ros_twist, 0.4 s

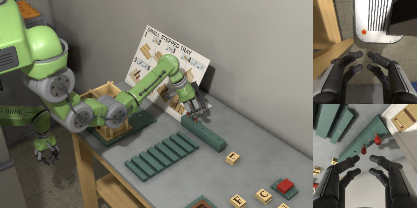R 681 -183 910, 39 -33 -86, 64 77 0, 22, tips 19 -19 146, 18 19 146, -18 18 146, -18 -19 146. L 135 194 630, 0 0 -100, -100 0 0, 9, tips 18 13 147, 18 -12 146, -18 -12 147, -18 13 146. Base. Camera -231 -1192 1980, 45 65 -61, 82 -57 0

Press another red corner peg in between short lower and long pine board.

right_twist: {linear: {x: 0.002, y: -0.003, z: -0.042}, angular: {x: 0.00, y: 0.02, z: -0.01}}
right_gripper: {position: 0.022}
right_thumb: {thumb_x: 0.000, thumb_y: 0.000, thumb_z: 0.000}
right_index: {index_x: 0.000, index_y: 0.000, index_z: 0.000}
right_middle: {middle_x: 0.000, middle_y: 0.000, middle_z: 0.000}
right_ring: {ring_x: 0.000, ring_y: 0.000, ring_z: 0.000}
left_twist: {linear: {x: 0.000, y: 0.000, z: 0.000}, angular: {x: 0.00, y: 0.00, z: 0.00}}
left_gripper: {position: 0.010}
left_thumb: {thumb_x: 0.000, thumb_y: 0.000, thumb_z: 0.000}
left_index: {index_x: 0.000, index_y: 0.000, index_z: 0.000}
left_middle: {middle_x: 0.000, middle_y: 0.000, middle_z: 0.000}
left_ring: {ring_x: 0.000, ring_y: 0.000, ring_z: 0.000}
cmd_vel: {linear: {x: 0.000, y: 0.000}, angular: {z: 0.000}}
